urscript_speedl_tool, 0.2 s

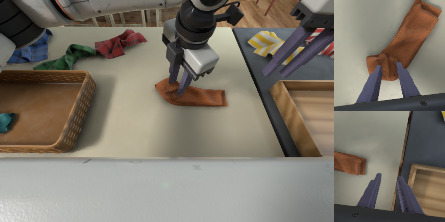R 290 249 266, -7 100 0, 100 7 -1, 39. L 31 314 274, -9 99 14, 54 17 -83, 36. Base. Head 0 60. Camera 1145, 0 87 50, 100 0 0

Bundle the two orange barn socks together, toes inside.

speedl(in_tool([0.000, 0.000, 0.000, 0.00, 0.00, 0.00]), a=5) # right
rq_move(178) # right
speedl(in_tool([0.000, -0.046, -0.037, -0.33, -0.02, 0.01]), a=5) # left
rq_move(184) # left
set_base([0.000, 0.000, 0.00])
set_head([0.00, 0.00])
